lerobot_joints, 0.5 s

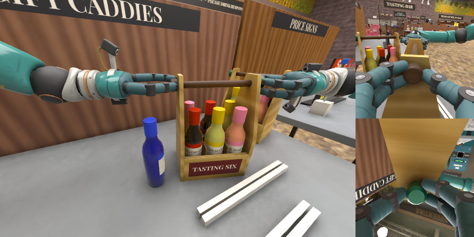R joints 28 61 -16 77 153 -80 171, 452 -277 243, 9 100 0, -99 9 -14, 21, tips 0 -19 145, 12 17 146, -12 21 146. L joints 92 45 -109 84 -139 -51 -47, 471 -57 245, -9 -100 -2, -100 9 0, 17, tips 0 17 144, 12 -17 145, -12 -17 146. Torso joints 485. Base. Head -11 26. Camera 198 -18 293, 88 -18 -43, -20 -98 0
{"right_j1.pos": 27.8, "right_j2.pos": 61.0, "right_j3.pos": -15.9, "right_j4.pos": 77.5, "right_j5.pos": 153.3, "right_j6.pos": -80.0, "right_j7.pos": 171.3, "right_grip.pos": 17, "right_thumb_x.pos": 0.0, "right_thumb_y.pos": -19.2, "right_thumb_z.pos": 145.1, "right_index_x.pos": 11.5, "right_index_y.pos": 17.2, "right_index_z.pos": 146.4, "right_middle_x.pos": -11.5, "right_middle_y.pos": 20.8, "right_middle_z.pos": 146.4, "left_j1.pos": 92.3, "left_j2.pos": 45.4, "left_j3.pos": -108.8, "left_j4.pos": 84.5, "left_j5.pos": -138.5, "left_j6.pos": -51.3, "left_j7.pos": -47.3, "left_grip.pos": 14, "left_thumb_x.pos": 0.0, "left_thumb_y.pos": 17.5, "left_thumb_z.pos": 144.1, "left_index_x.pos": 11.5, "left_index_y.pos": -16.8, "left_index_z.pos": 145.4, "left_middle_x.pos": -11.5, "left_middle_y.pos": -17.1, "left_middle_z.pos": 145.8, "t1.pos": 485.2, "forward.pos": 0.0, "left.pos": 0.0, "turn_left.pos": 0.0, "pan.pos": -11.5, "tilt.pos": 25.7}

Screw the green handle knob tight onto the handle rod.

{"right_j1.pos": 27.7, "right_j2.pos": 61.1, "right_j3.pos": -16.0, "right_j4.pos": 77.6, "right_j5.pos": 153.3, "right_j6.pos": -80.0, "right_j7.pos": 171.3, "right_grip.pos": 29, "right_thumb_x.pos": 0.0, "right_thumb_y.pos": -25.7, "right_thumb_z.pos": 145.2, "right_index_x.pos": 11.5, "right_index_y.pos": 27.2, "right_index_z.pos": 146.5, "right_middle_x.pos": -11.5, "right_middle_y.pos": 27.3, "right_middle_z.pos": 146.6, "left_j1.pos": 92.3, "left_j2.pos": 45.3, "left_j3.pos": -108.8, "left_j4.pos": 84.5, "left_j5.pos": -138.5, "left_j6.pos": -51.3, "left_j7.pos": -47.3, "left_grip.pos": 2, "left_thumb_x.pos": 0.0, "left_thumb_y.pos": -9.6, "left_thumb_z.pos": 130.1, "left_index_x.pos": 11.5, "left_index_y.pos": 4.0, "left_index_z.pos": 136.5, "left_middle_x.pos": -11.5, "left_middle_y.pos": 6.8, "left_middle_z.pos": 134.1, "t1.pos": 485.3, "forward.pos": 0.0, "left.pos": 0.1, "turn_left.pos": 0.0, "pan.pos": -11.5, "tilt.pos": 25.7}
